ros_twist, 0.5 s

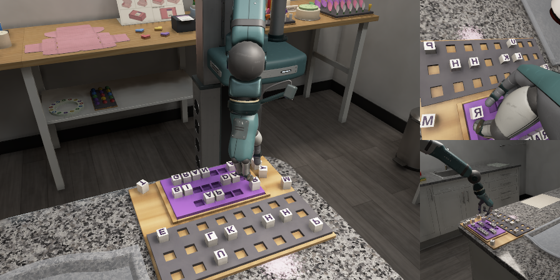R 572 -196 79, -18 36 -91, 64 -66 -39, 15, tips 15 26 124, 15 68 125, 7 43 74. Base. Camera 1143 -484 561, -80 26 -54, 31 95 0

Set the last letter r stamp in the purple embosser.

twist: {linear: {x: 0.002, y: 0.007, z: -0.012}, angular: {x: -0.54, y: -0.20, z: 1.10}}
gripper: {position: 0.014}
thumb: {thumb_x: 0.000, thumb_y: 0.000, thumb_z: 0.000}
index: {index_x: 0.000, index_y: 0.000, index_z: 0.000}
middle: {middle_x: 0.000, middle_y: 0.000, middle_z: 0.000}
cmd_vel: {linear: {x: 0.000, y: 0.000}, angular: {z: 0.000}}
